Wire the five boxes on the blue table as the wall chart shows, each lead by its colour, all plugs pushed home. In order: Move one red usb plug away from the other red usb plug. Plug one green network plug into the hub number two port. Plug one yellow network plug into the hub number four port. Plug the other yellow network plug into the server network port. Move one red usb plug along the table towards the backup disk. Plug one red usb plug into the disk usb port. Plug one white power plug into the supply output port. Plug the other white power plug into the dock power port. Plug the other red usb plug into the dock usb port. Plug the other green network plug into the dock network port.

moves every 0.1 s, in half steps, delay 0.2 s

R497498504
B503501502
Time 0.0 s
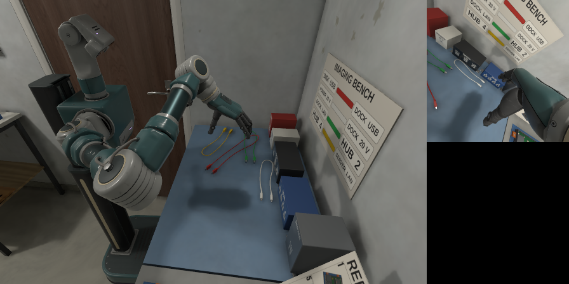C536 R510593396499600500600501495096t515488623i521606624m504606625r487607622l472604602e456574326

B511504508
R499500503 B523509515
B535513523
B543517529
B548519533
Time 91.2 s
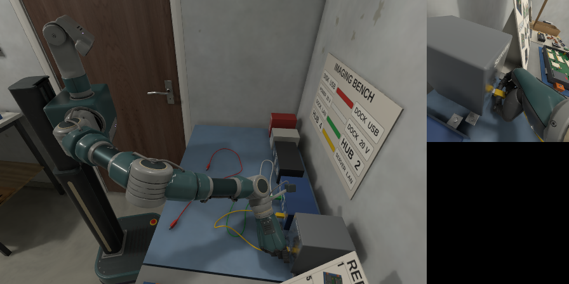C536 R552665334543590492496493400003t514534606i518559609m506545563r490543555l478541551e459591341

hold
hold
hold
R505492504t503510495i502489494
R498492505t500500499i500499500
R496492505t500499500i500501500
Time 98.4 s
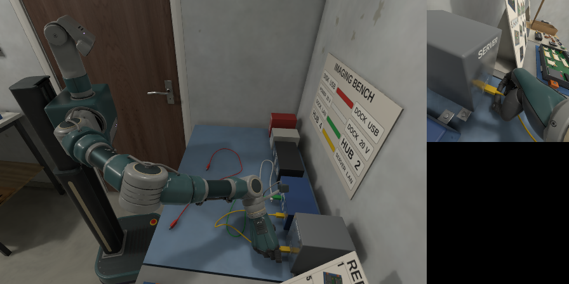C536 R547665334542590492495493400002t517534605i518559607m507543570r490541562l479540556e457590337

R467430507
R452406508t500501499r500500502
R441400509r500500502l500500501
R432396510r500499501
R429400512r500499501
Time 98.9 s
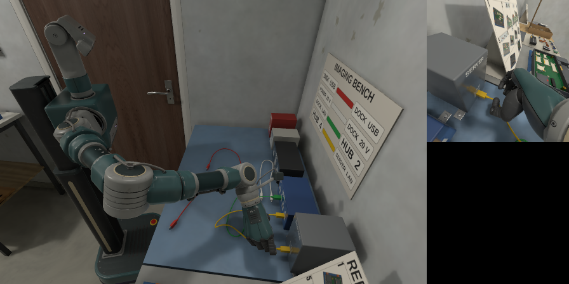C536 R540651335542590492495493400012t517528607i517566608m507543574r490541565l479539559e451585331

R428402510
R434410509e451480468
R449434507
R467460507
R487482505
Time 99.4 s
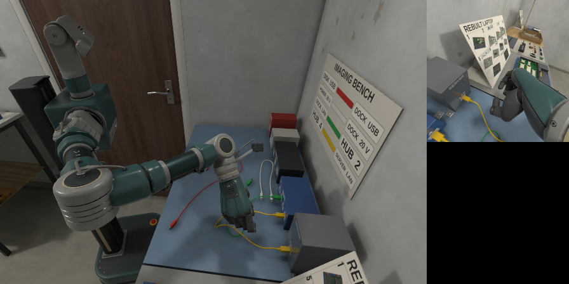C536 R523627337543590492496493400012t517528606i517566608m507543574r490540566l479539560e437578320

R495492503
hold
hold
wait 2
R496500500
hold
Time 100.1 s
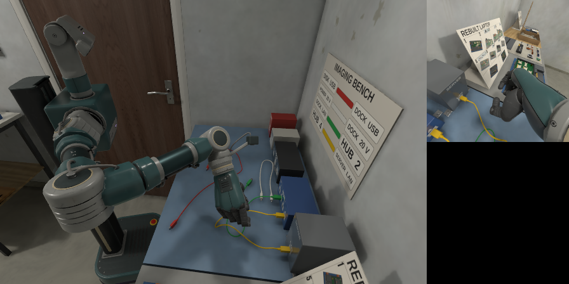C536 R521623338542590492495493400012t517528606i517566608m507543574r490540566l479539560e435577319

hold
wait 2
B506498500
B516495502
B529492504
B539489506
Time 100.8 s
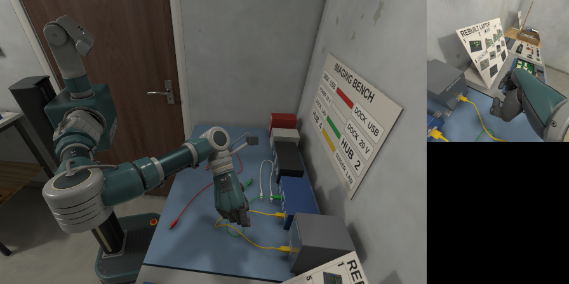C536 R521623338542590492495493400012t517528606i517566608m507543574r490540566l479539560e435577318

B547486507
B552485507
B553485508
B551485507
B546487507
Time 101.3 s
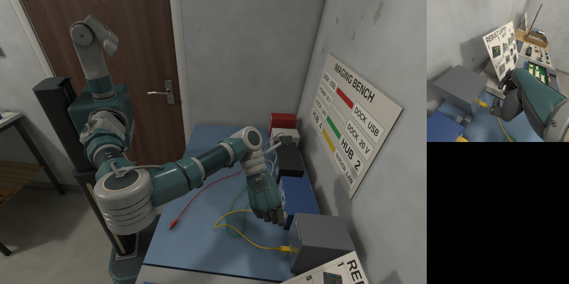C536 R546624338542590493497493400012t517528606i517566608m507543574r490540566l479539560e457577318

B539489505
R494496501 B528492504
B516495502
hold
hold
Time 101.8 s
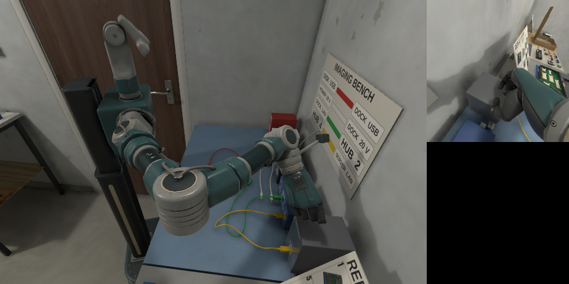C536 R568624340542590494499493400012t517528606i517566608m507543574r490540566l479539560e482577317

hold
hold
hold
hold
hold
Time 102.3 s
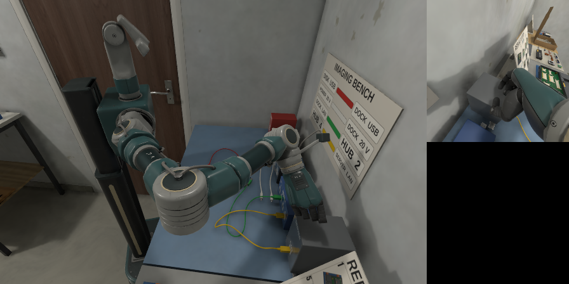C536 R568623340543590494499493400012t517528606i517566608m507543574r490540566l479539560e483577317

hold
hold
Rt500498504i499503505
Rt501488513i498514514
Rt502473517i498529516
Rt500466512i499532509
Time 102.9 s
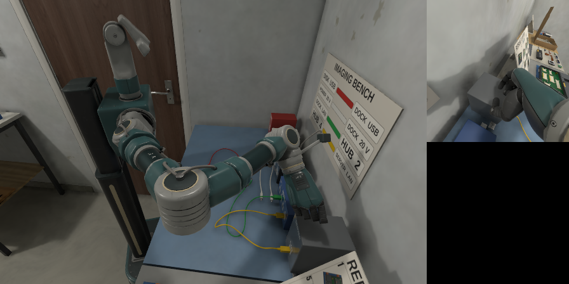C536 R568624340542590494499493400014t517527609i517568612m507543574r490540566l479539560e483577317

Rt498473504i501520502
Rt497486500i501511499
Rt497494499i500505499
hold
hold
R481502508500506500500t500506501i500493502
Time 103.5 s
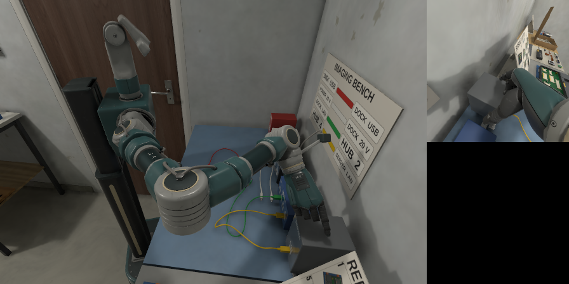C536 R568624340542590494499493400071t515489623i515606624m507543574r490540566l479539560e483577317

R463508516499512498500t500512501i500488502
R431516528498526496500t500516501i500488501
R409522538498540496500t500513500i500488500
R400526546498550496500t500512500i500489500e526482522
R402526546498554496500t500514500i500488500e533444539
R408522541496556497500t500514500i500488500e535422552
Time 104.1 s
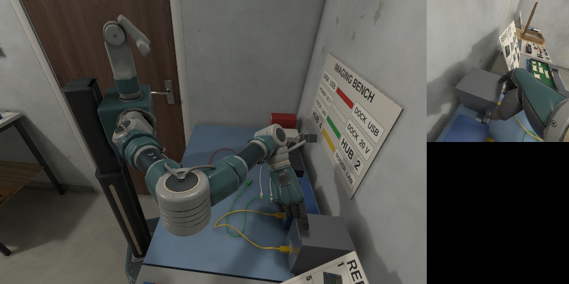C536 R557627344543589486483493402049t515504624i515591625m507543574r490540566l479539560e484578318

R413520536495558498500t500511500i500488500e534428554
R416518534495560498500t500509500i500488500e534452550
R420518532495560498500t500504500i500496500e531470545
R422518533496558500500t501506499i501492499r500500499l500500499e527488533
R425520534496558500500t500499500i500497500r499500500l500499500e524504523
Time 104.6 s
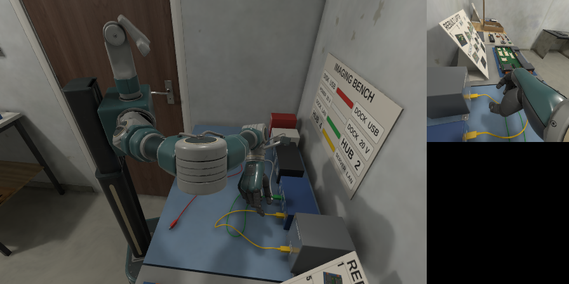C536 R534632353534587464440491421021t515522624i515572626m507543574r490540566l479539560e493564329

R427520533496558500500t500501500i500498500r499500500e520510516
R427520533496558500500t501512497i501488497m500500499r500500499l500500499
R427518533496558500500t500501500i500499500m500500501r501500500l501500500
R427520533496558500500t500504499i500495499m499500500
R426520531496558500500t499495502i499506502m500500501r500500501
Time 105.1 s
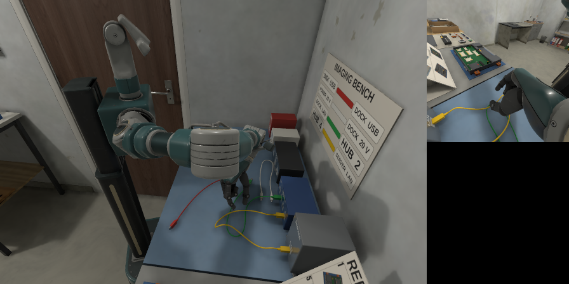C536 R515637360513584448410489459012t516527624i516565625m507543574r490540566l478539559e498564335

R421522531496558502500
R418522533496558502500i499504501
R414524535497558504500e476550456
R408526536497560504500e463576440
R403532530497558504500e454580436
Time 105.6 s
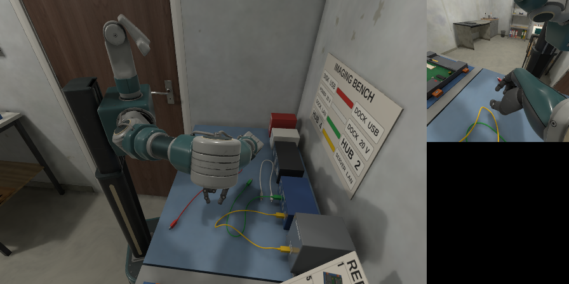C536 R495642367486582444401488506013t515527625i515566626m507543574r490540566l479539560e498568333

R405546518497550504500e445576437
R416556505497540504500e438576440
R445546496499524503500
R475522496500510500500
R493506499
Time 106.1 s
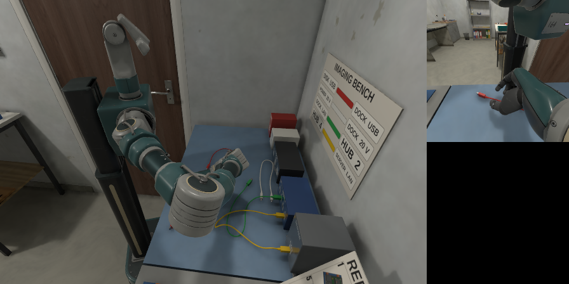C536 R472652373461579453413486548014t515527625i515567626m507543574r490540566l479539560e487586319

hold
hold
hold
hold
hold
R499500503
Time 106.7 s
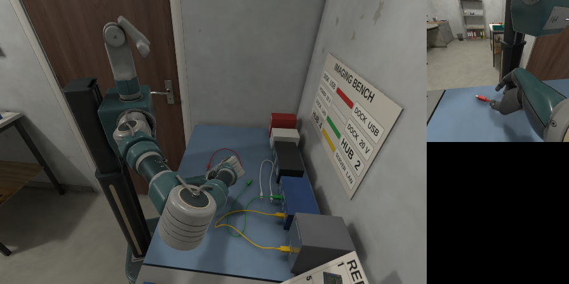C536 R469655372459579454415486552014t515527625i515567626m507543574r490540566l479539560e484589316

hold
R499500503
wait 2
R493504495
R486512487
R475526475
R469538469
R470544471
R478544476499502498500
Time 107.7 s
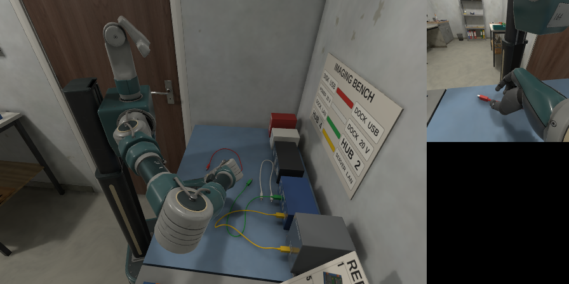C536 R467658369459579454415486552014t515527625i515567626m507543574r490540566l479539560e482590315

R488532486
R493518495
R496506502
hold
hold
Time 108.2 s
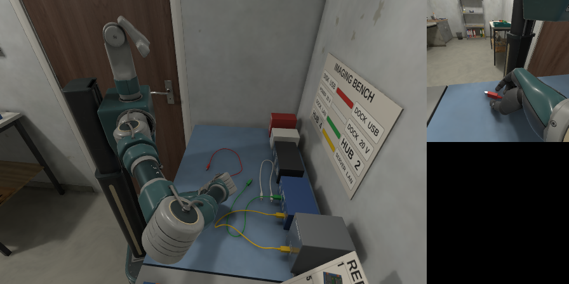C536 R463666364459579455416486552014t515527625i515567626m507543574r490540566l479539560e478593312

Re489510497
hold
Rt498501499
Rt498501499
R498502501t498506500i500494500
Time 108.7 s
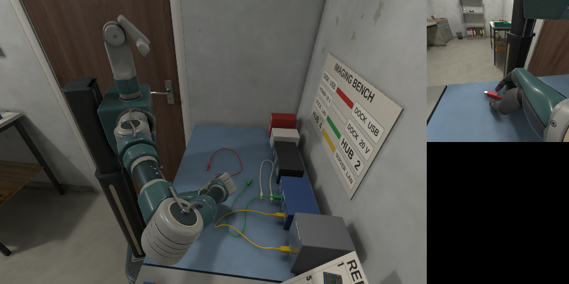C536 R462667364459579454416486552013t516527625i515567626m507543574r490540566l479539560e477595312

R498502501t499504500
Rt499504500i501493499
Rt499504500i501493500
hold
Rt498504500i500495500
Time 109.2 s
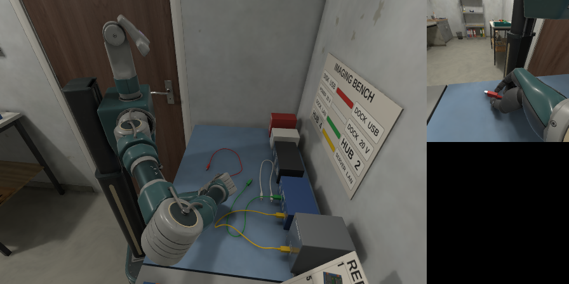C536 R463667364459579454416487552005t517532624i516560625m507543574r490540566l479539560e477595312

Rt498504500i501493499
Rt498501499i500497499
Rt499507498i501492497m500500499r500500499l500500499
Rt500512496i502487495m500500497r500500497l500500497
Rt500511496i502490496
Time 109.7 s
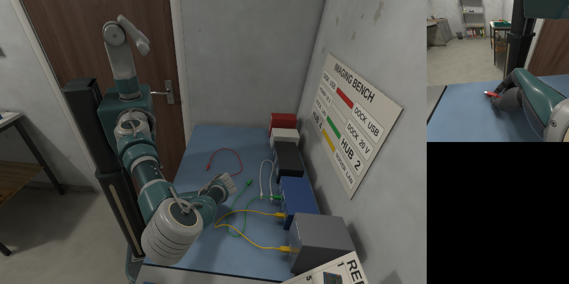C536 R462667364459579454416487552000t516534625i516555626m507543574r490540566l479539560e477595312

Rt500512496i502489496m500500497r500500497l501500497
Rt499507498i501493498m500500497r500500497l501501497
Ri501494498m500500497
R498498501i501492497m500500497r500500497l500500498
R498494501m500500497r500500497l500500498
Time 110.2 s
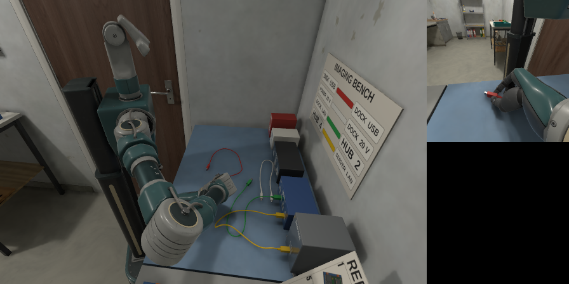C536 R462667364459579454416486552000t516535624i516555626m507543570r490540561l479539555e477595312

R498486501t500508498m500500497
R496478502m500500497r500501498
R496472502l500501499
R496468502
R499472503t501508497m500501498r499501499l500501499
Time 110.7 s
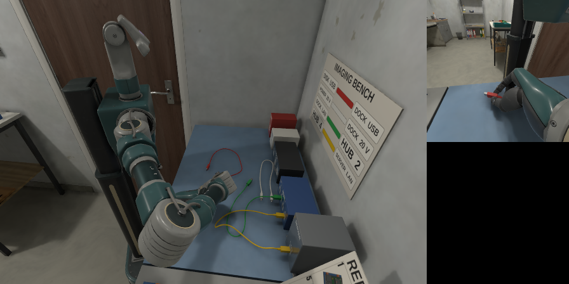C536 R462664364459579455416487552000t516535624i516554625m507544565r491540558l479540553e476594311

hold
hold
Ri501493498r500502499l500501500
hold
R496496502t502509498i501492497
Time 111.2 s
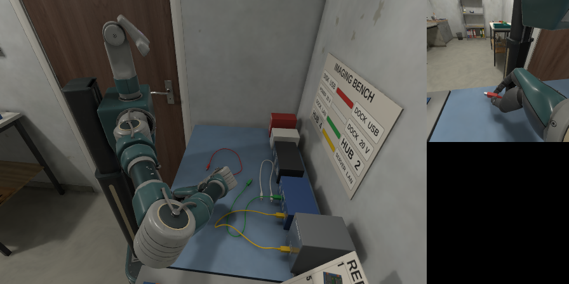C536 R463660364459579455416487552000t516535624i516554625m507545563r490541557l478541552e474593310

R496482502l500500499
R499464507500498500500
R503438521498494496500
R507420542495488491500
R511418567493484488500
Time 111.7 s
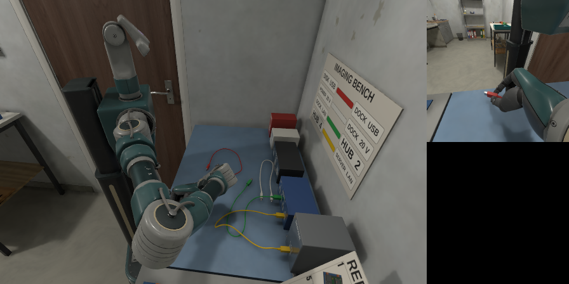C536 R463655365459579454415487552000t517535624i516555625m507545563r490543556l478542551e473593310

R517428586492482486500t501511496i502489496
R520436596491480484500t501513495i502487495e614450588
R520440599493478483500t502515494i503485494e610442606
R518440600494478481500t502517494i503483493e597436620
R518442600496476480500t502518493i503481492
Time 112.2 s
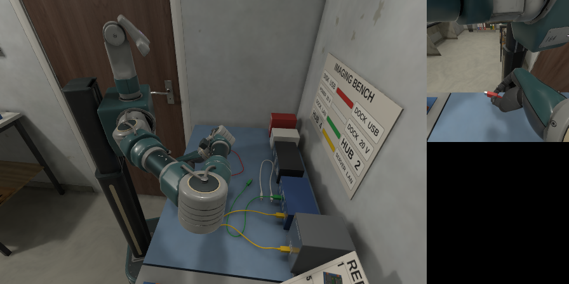C536 R468637383477580445408500539000t517536624i516555625m507545563r490543556l478542551e491585322

R518442600495474478500t502519493i503480491
R517442598495474478500
R517440598496472477500t503519493i498480491
R518440595498472476500
R518442595499470473500
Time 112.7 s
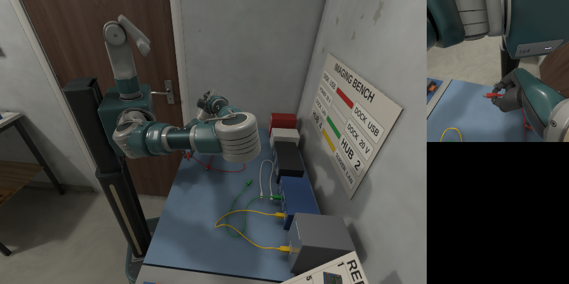C536 R474622408505579439403519517000t515536624i520554626m507545563r490543556l478542551e512569355

R517446598501470472500t505519493i501480491
R515458603503468471500
R513472607504468473500t506517494i501483493
R512486610505466472500t506519493i502482492e468462617
R510494611507466471500i502481491e458460612
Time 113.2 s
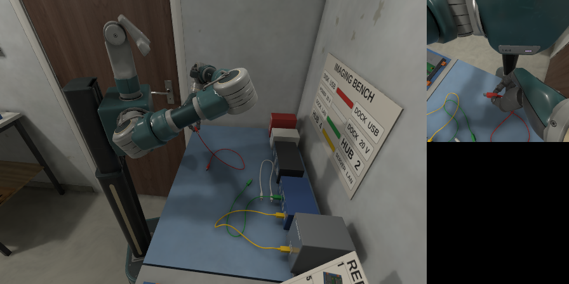C536 R480609433538575446409541492000t516536624i518554626m507545563r490543556l478542551e512554386

R509498612510466472500t503519492e455468605
R509502612510464472500t501519493
R509506612512464473500
R509508609515464473500
R511510608518464474500
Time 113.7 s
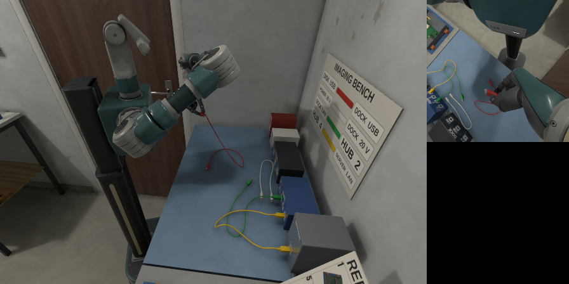C536 R484608461568565466427561471000t520536624i517554625m507545563r490543556l478542551e502546414

R517514607519464476500t499519493
R527518604519466476500
R537524601520466478500
R550530591521464480500e510544526
R564538579522464481500e541576512
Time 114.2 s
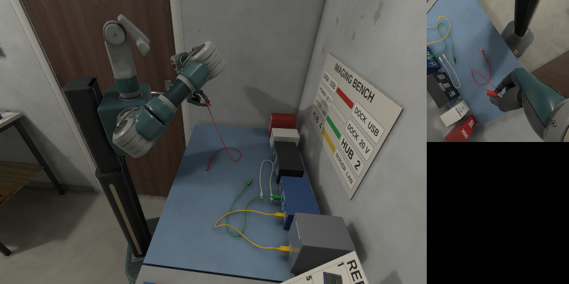C536 R489610489586551497451579463000t519536624i517554625m507545563r490543556l478542551e492546432

R579546562523466483500e562596493
R589552547524468485500e568600474
R595556528525468487500e574606453
R599558510525468487500e576614431
R602560495523470488500e573620412
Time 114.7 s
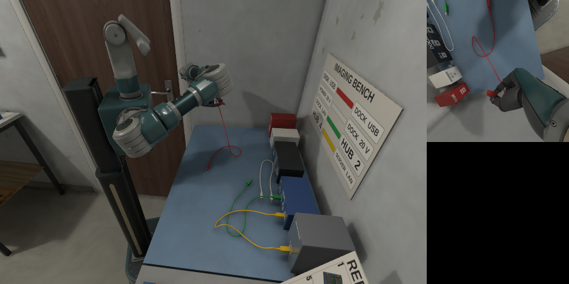C536 R507621508589536529473591468000t519536624i517554625m507545563r490543556l478542551e501564435

R603562485522472490500e561628403
R603564480520474491500
R602568478520476491500e532588400
R599568480519476492500e522566411
R594574480518478495500t499519492e514560417
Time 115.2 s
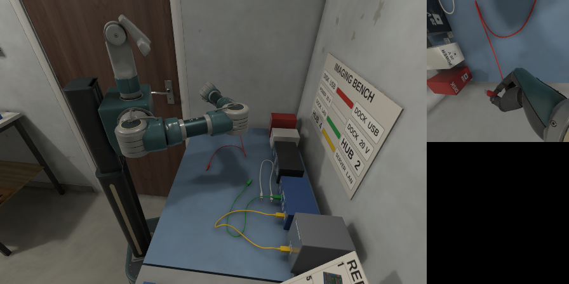C536 R532635508581521555488597481000t519536624i517554625m507545563r490543556l478542551e516591415

R592576481518478495500
R586580483516480496500
R569576485511486499500
R548568488507490501500
R526546493
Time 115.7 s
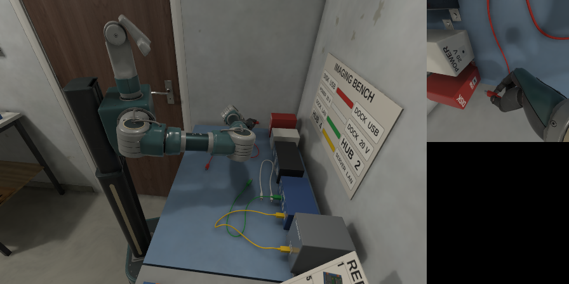C536 R555652506571508570494600494000t518536624i517554626m507545563r490543556l478542551e519606398

R511524494
Rt499512496i502486494
R499502498t498507498i501491497m500501499r500501499
hold
hold
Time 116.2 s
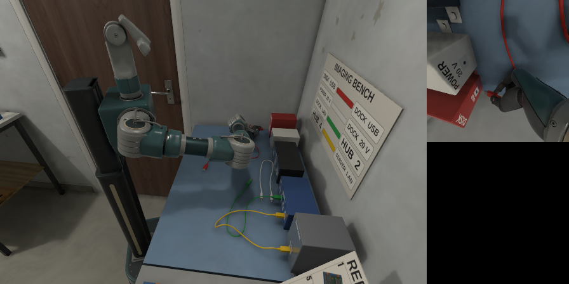C536 R560660504569507572494600496000t518536624i517554625m507545563r490543556l478542551e518612395

hold
R504502507497500499500
R512502514496500497500
R522504520494498497500e498490530
R527506520492498498500e499484535
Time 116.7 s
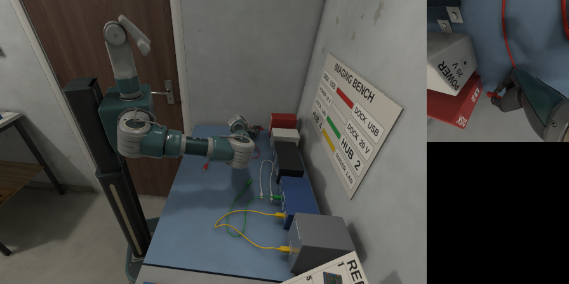C536 R561661505569508572494600495000t516535624i516554626m507546562r490544556l478542551e518612395

R524504514
R513502507
R505500502499500498500
Rt501509498
hold
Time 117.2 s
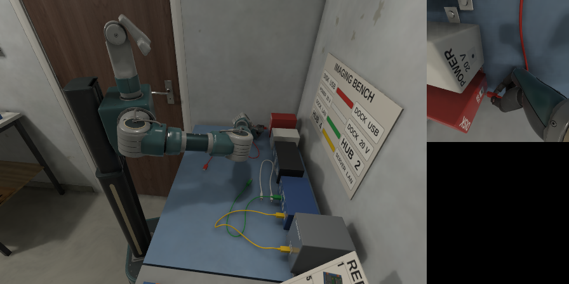C536 R566662508568509573495600492000t516535624i516554626m507546562r490544556l478542551e518610401

hold
R497498499506500506500
R500498500510502510500
R504498498
R504498500
